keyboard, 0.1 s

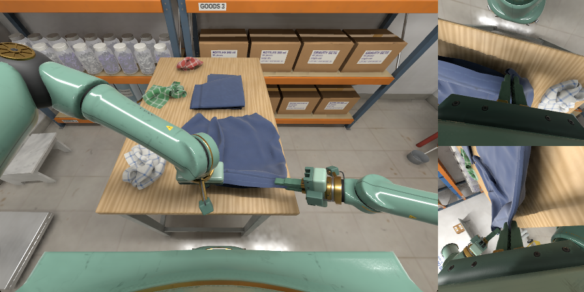R 185 474 193, -81 49 33, 39 86 -33, 3. L -45 466 191, 0 99 15, -100 0 1, 5. Base. Head 0 55. Camera 1383, 0 82 57, 100 0 0

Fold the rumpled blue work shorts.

R> f11 s10 i1 q1 l1 x2 L> d1 f10 s10 k1 x5
